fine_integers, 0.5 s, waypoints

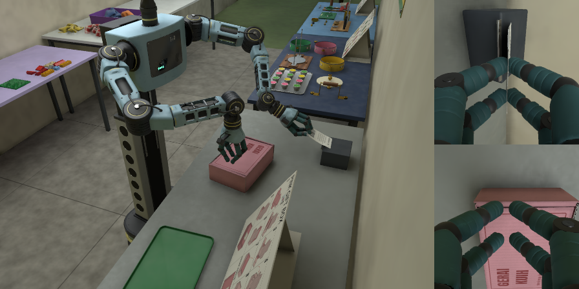R 509 -128 161, 0 0 -100, -100 -2 0, 4, tips 19 -11 131, 19 10 131, -19 10 131, -19 -11 131. L 657 244 122, 87 17 -47, 46 9 88, 0, tips 19 7 130, 19 -5 129, -19 -5 130, -19 6 131. Base. Camera 1049 -997 919, -47 68 -57, 83 56 -3
50851,-12762,16068,-22451,21938,-44,437,1873,-1055,13118,1857,1002,13119,-1857,1030,13143,-1857,-1052,13130,65712,24449,12243,14284,17346,10410,0,1850,693,12963,1857,-476,12935,-1857,-525,12975,-1857,612,13095,0,0,0

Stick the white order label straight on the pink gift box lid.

50833,-12755,16093,-22444,21931,-54,461,1872,-1048,13120,1857,1038,13132,-1857,1018,13147,-1857,-1089,13143,58028,18213,17074,14361,16924,10378,0,1846,69,12698,1857,711,12353,-1857,813,12297,-1857,-893,12307,12,-6,-2
